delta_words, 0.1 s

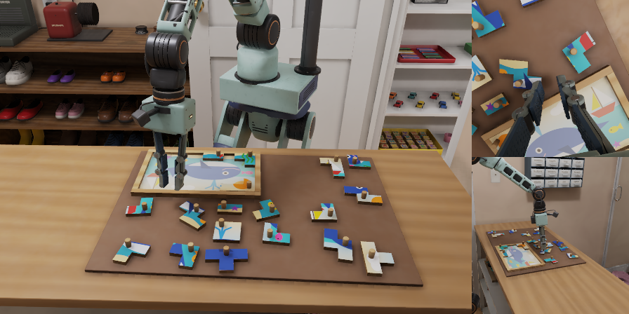R -144 533 751, -4 99 -13, -95 0 31, 24. Base. Camera 618, 0 54 84, 100 0 0

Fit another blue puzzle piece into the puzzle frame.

R left 27 down 1 near 56 tipnear 3 cw 25 tipleft 2
